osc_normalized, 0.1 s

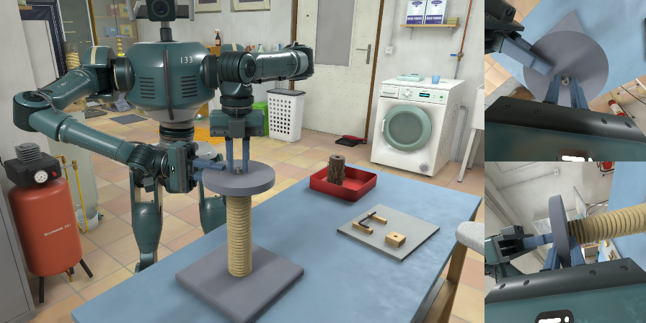R 540 125 275, 52 86 -1, 0 -1 -100, 18. L 563 164 299, 0 0 -100, 14 99 0, 20. Base. Camera 1275 79 587, -92 12 -36, 14 99 -1

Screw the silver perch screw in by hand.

[0.000, 0.000, 0.000, 0.000, 0.000, 0.000, 1.00, -0.003, 0.003, -0.002, -0.004, 0.006, 0.351, 0.64, 0.000, 0.000, 0.000]
